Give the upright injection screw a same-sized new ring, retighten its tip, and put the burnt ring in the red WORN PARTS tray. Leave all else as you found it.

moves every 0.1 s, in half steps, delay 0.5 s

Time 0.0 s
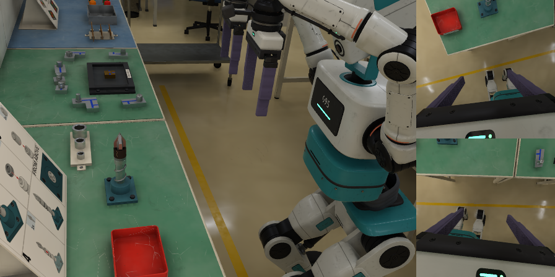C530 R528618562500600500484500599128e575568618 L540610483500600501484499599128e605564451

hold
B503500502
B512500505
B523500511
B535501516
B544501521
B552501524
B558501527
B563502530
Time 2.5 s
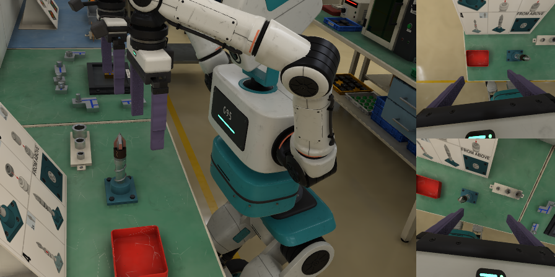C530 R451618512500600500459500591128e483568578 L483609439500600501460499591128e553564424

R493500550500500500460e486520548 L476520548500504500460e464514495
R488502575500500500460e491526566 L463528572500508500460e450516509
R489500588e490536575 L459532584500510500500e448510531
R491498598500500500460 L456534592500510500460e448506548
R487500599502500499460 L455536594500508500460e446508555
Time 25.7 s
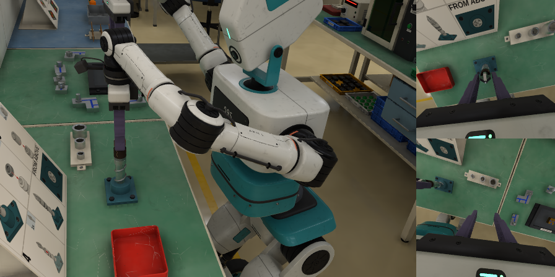C530 R445618554500600500459500591051e482585610 L460649485500600500480500598030e507601430

L501500502500394500500
L501500502500390500500
L501500502500390500500
L501498502500390500500
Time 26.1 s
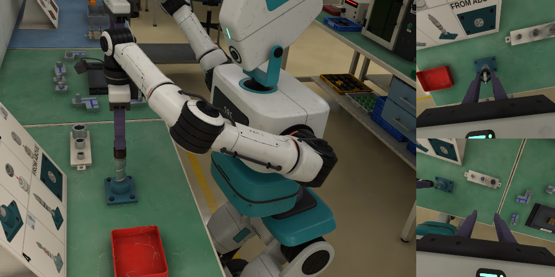C530 R445618554500600500459500591051e482585610 L460649485500600500466500594029e508600431

L501498502500390500500
L501498502500390500500e514474508
L501498502500390500500
L501498502498390501500
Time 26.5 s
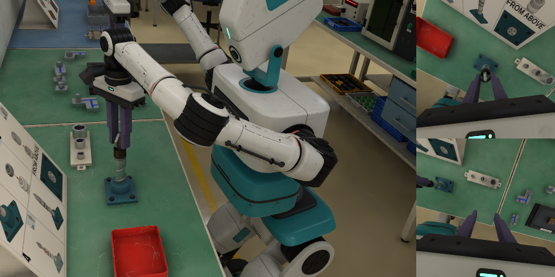C530 R445618554500600500459500591051e482585610 L460649485500600501404500529029e510596431

L501498502498390501500
L501498502500390500500
L501498502500390500500
L501498502500390500500e515472516
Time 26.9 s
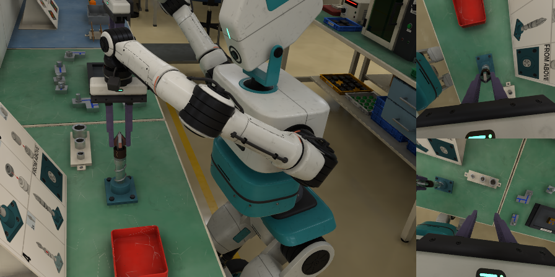C530 R445618554500600500460500591051e482585610 L460649485500600501409500458029e512591432

L500498500500392500500
L500498500500392500500
L500496500500390500500
L500496500500390500500
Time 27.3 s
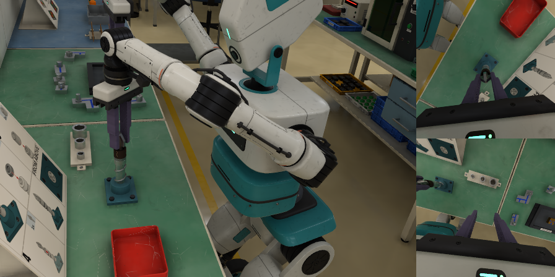C530 R445618554500600500459500591051e482585610 L460649485500600501471501404029e514587434

L500496500500390500500e517474528
L500496500499390498500
L500496500499390498500
L500496500500390500500
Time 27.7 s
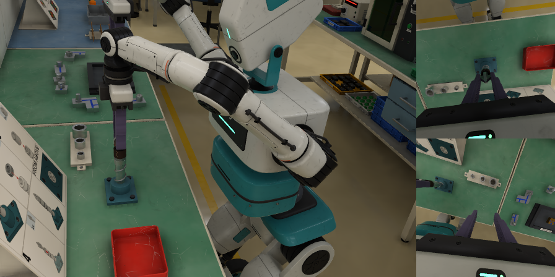C530 R445618554500600500459500591051e482585610 L460649485500600501551501414029e518581437

L500496500498390501500
L500496500497398499500
L500492500499436498500
L500492500500478500500
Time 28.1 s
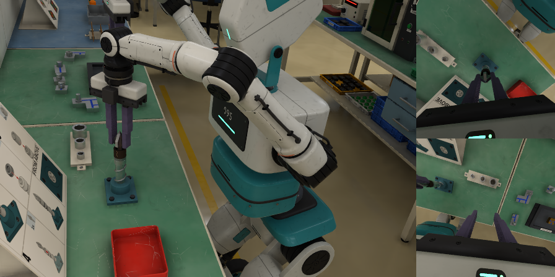C530 R445618554500600500460500591051e482585610 L460649485500600501598500480029e522576442

hold
hold
hold
R505506479500516500500 L502476499
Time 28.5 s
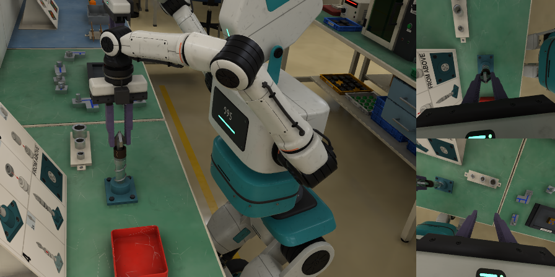C530 R445618554500600500459500591051e482585610 L459647485500600501588499548029e524573448

R508514454500532500500 L504448499
R514522430500546500500 L509424490498500501500
R516526414500558500500 L519420476
R519528405500566500500 L539444451e545470468
R520530402497568499500e488470440 L559476426e564466439
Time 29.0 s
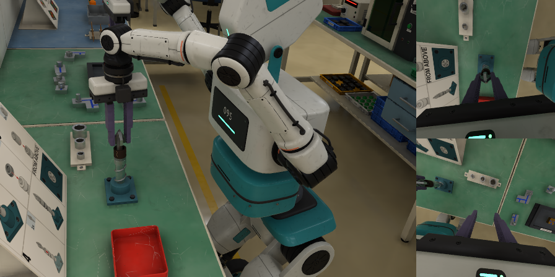C530 R445618554500600500461500592051e481585609 L460647485500600500588500548029e525572448

R521530400497566499500e486476437 L570494415e571476423
R520530402498566501500e482482430 L570498415e564494411
R520530400498568501500 L570498413e562502412
R520530400498568501500 L570498413e562512412
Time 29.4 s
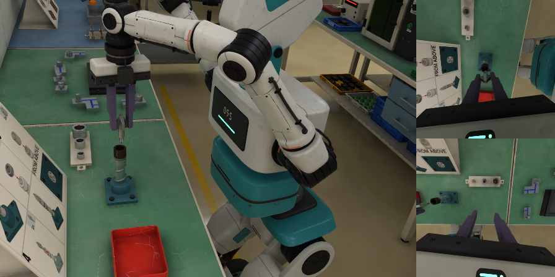C530 R448623538500600501498499600051e480578599 L463631482500600500588501548029e531568445

R520528402498568501500 L572500414e563524414
R520530402498568501500e492496417 L572500414e561534414
R517536406497566499500 L570498415e561540419
R515540417497560499500 L568498414
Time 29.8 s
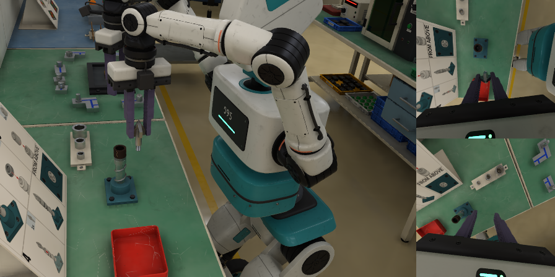C530 R453630516500600501547499588051e477573583 L478630463499600500588501548029e547565427

R510546449498536501500 L570498413e565550436
R505546479 L572498414e562560438
R499530496498502501500 L570498415499500496500e563560448
R500510500 L568498416e561558457
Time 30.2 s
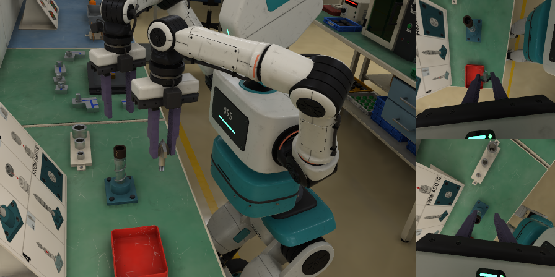C530 R458637495500600501585499553051e477570564 L494630445499600500588501547029e562572407

L567498418e551566459
L561498425499500498500
L546500442e538540483
L532498460e532514499
